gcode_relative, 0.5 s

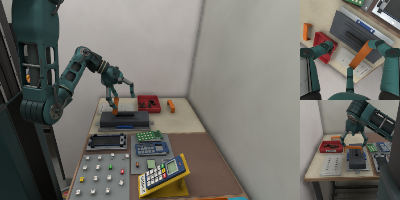R 282 153 121, 35 5 -94, -94 7 -34, 97, tips 0 -54 153, 50 29 152, -50 29 152. Base. Camera 280 -575 496, 17 87 -46, 99 -16 5

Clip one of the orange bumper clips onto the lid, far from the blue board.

G91 G1 X-41.7 Y-18.1 Z-22.0 A0.7 B-0.2 C-0.2 S81.5
M100 (index) -2.0 -1.0 0.0
M100 (middle) 3.1 -2.0 0.0
